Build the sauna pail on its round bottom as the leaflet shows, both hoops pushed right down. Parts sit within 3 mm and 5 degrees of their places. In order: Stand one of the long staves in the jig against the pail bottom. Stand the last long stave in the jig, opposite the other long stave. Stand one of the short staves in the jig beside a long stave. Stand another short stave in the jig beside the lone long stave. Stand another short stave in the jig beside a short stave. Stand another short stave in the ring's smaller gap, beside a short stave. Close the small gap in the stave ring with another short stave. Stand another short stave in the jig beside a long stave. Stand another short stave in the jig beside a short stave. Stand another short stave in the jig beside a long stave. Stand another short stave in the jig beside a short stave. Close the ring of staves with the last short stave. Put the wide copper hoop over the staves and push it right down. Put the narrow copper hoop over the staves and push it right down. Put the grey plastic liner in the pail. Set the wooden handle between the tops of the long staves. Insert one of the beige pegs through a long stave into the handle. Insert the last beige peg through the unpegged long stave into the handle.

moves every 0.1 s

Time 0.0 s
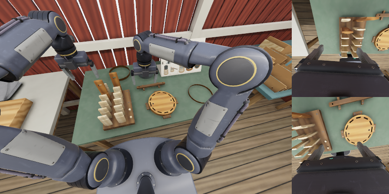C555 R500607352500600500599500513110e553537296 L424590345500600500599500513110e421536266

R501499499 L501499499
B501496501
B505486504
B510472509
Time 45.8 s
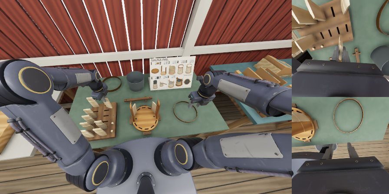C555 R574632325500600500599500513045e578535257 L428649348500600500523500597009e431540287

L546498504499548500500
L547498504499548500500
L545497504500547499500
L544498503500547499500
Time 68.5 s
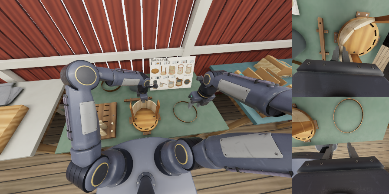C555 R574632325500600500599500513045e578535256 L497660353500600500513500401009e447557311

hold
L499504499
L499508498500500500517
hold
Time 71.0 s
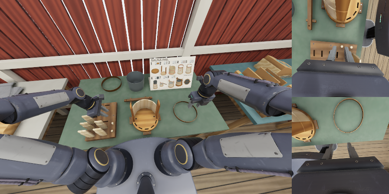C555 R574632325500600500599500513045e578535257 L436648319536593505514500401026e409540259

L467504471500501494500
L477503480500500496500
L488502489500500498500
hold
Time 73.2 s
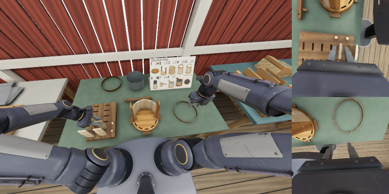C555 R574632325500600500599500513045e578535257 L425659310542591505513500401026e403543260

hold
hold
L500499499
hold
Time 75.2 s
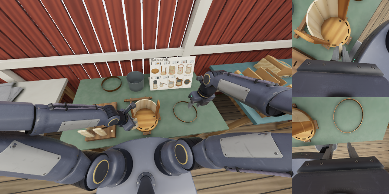C555 R574632325500600500599500513045e578535257 L486647307534591524558500418009e424534264

L535500503500488500500
L538500506500487499500
L542501508500486499500
L547501510500485500500
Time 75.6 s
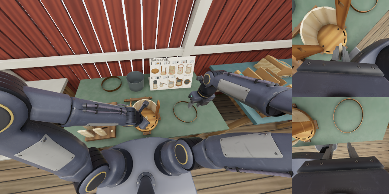C555 R574632325500600500599500513045e578535257 L503648310529591530572500431009e443532271

L555501512500482500500
L556504515500480499500
L549510519501479499500
L530514520501482499500
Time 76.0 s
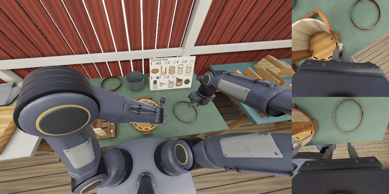C555 R574632325500600500599500513045e577535257 L526650317519591537589500454009e470536274

L502514515
L486510509500498499500
L488505504
hold
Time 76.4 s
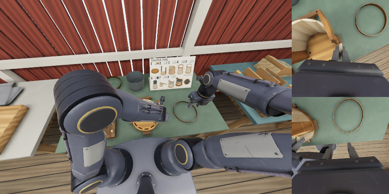C555 R574632325500600500599500513045e578535257 L525655322517591539592500461009e476538275

L499500499
hold
hold
hold
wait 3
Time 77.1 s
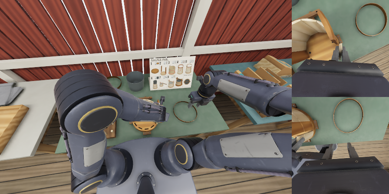C555 R574632325500600500599500513045e577535257 L525655322517591539592500461009e476538275

L494502502
L489505504
L490507503
L495506501
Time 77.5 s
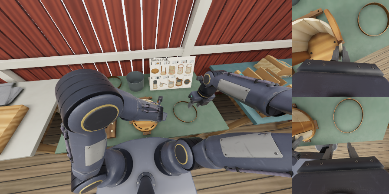C555 R574632325500600500599500513045e578535257 L522657323517591539592500461009e476539276

L498506500
L499506499
L499504499
L499501499500499500500
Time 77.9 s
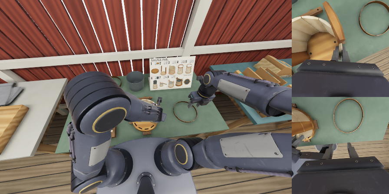C555 R574632325500600500599500513045e577535257 L522660324516591539592500461009e479540275

hold
hold
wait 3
L498499499
hold
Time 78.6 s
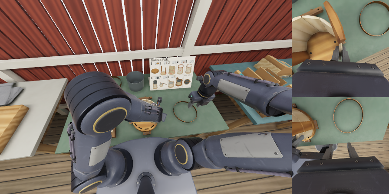C555 R574632325500600500599500513045e577535257 L521660324516591539593500462009e479540275

hold
hold
L499504499
L499508499500500500517
hold
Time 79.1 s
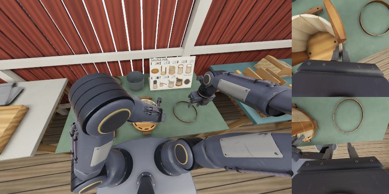C555 R574632325500600500599500513045e578535257 L521661324516591539592500462009e481541275

L499502498
hold
L499500499
hold
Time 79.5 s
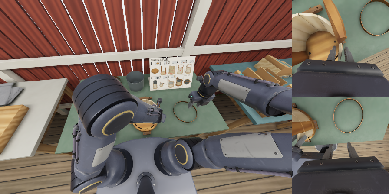C555 R574632325500600500599500513045e577535257 L521662323516591539592500462026e482541275

L499497499
L499486499e482494505
L499473499e468489505
L496462498e458486500
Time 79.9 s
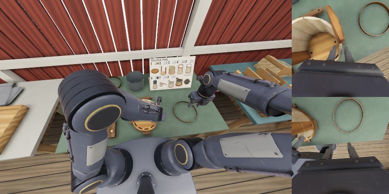C555 R574632325500600500599500513045e577535257 L521658323516591539592500462026e475538276

L491460493500502501500e454486495
L477467482498508502500
L462481471495514503500
L452491463493518503500
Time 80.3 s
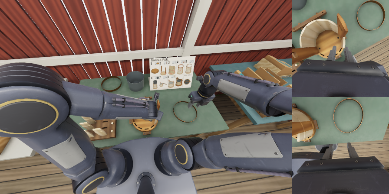C555 R574632325500600500599500513045e577535257 L514643318517592536589501455026e452533272

L447498461493519504500
L444502462493519505500
L443503465493519506500
L439504471494520507500
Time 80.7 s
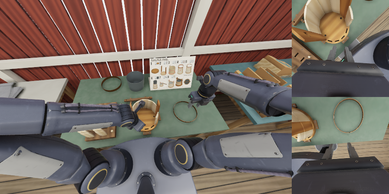C555 R574632325500600500599500513045e578535257 L489643301519596519571500429026e428533261

L437505479495520507500
L435507488495520507500
L436508495495519507500
L434508499495519508500
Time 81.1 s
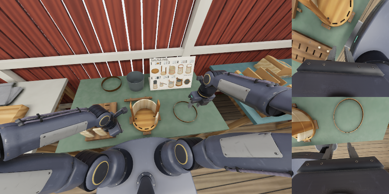C555 R574632325500600500599500513045e578535257 L461645296514599508546500411026e419535244

L434508502496518508500
L435508503498518508500
L438507504498517508500
L451506503499513507500
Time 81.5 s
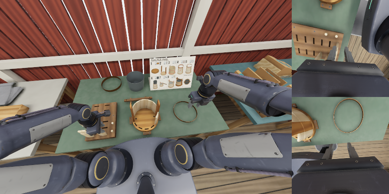C555 R574632325500600500599500513045e578535257 L434648297505600501521500402026e420535242

L465504502499509505500
L482502501500505503500
L494501500
hold
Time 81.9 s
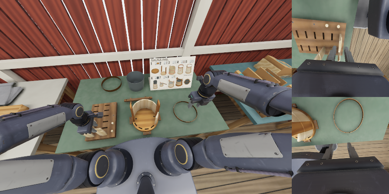C555 R574632325500600500599500513045e578535257 L425650297501600500512500401026e420534243

hold
hold
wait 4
L500500500
hold
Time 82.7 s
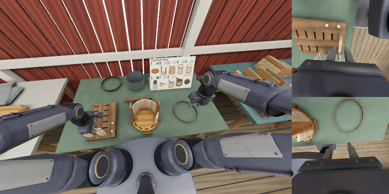C555 R574632325500600500599500513045e578535257 L425650297500600500513500401026e420534244

hold
hold
L501510500
L501520500
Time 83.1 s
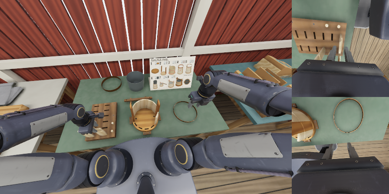C555 R574632325500600500599500513045e578535257 L425653298500600500513500401026e420534246

L500524500
L499521499500500500474
L500513499
hold
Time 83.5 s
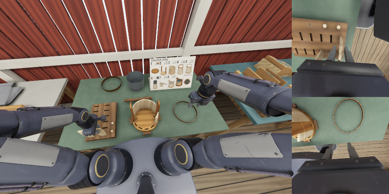C555 R574632325500600500599500513045e578535257 L425660298500600500513500401026e418535257

hold
hold
hold
L500497499
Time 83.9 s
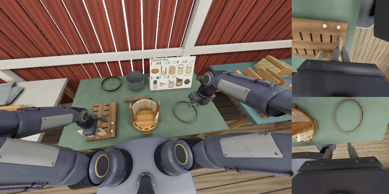C555 R574632325500600500599500513045e578535257 L425660298500600500513500401009e418535257

L500486499
L504475499500499501500
L521473497500497500500
L540478496500494500500
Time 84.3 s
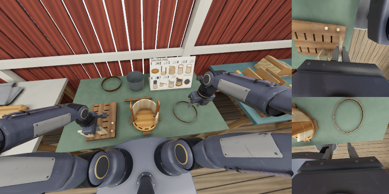C555 R574632325500600500599500513045e578535257 L431651297500600500516500401009e420534246

L555487495500492500500
L564494493500491499500
L567497492499491499500
L568498493499491499500
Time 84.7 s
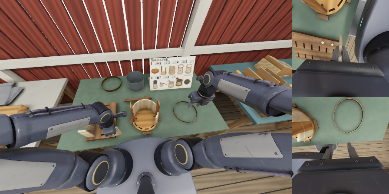C555 R574632325500600500599500513045e578535257 L458648295498600500529501404009e421534251

L566500496500490499500
L567501498500490498500
L563503503500491498500e541500542
L559505509500490499500
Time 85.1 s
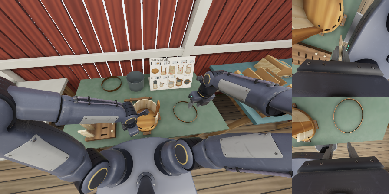C555 R574632325500600500599500513045e578535257 L486648295499600500542501409009e434533270

L554508515500490499500
L550510519500490499500
L546511523500490499500
L543512525500491499500
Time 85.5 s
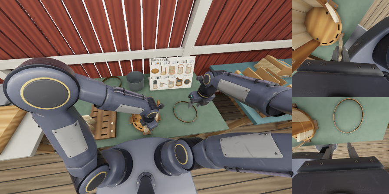C555 R574632325500600500599500513045e578535257 L504652302499600500554500416009e453537284

L535511522500492499500
L525508516501494500500
L513504509
hold
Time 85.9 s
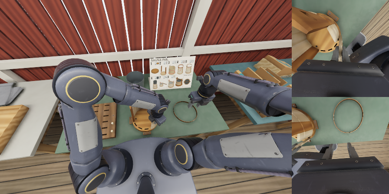C555 R574632325500600500599500513045e577535257 L516655310499600500561501420009e463542290

L499500499500500499500
hold
hold
L500499499
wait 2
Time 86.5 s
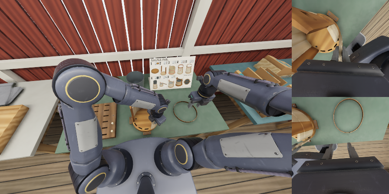C555 R574632325500600500599500513045e578535257 L516655310500600500561500420009e463542291

hold
L495502504
L492505508500499499500
L493507507
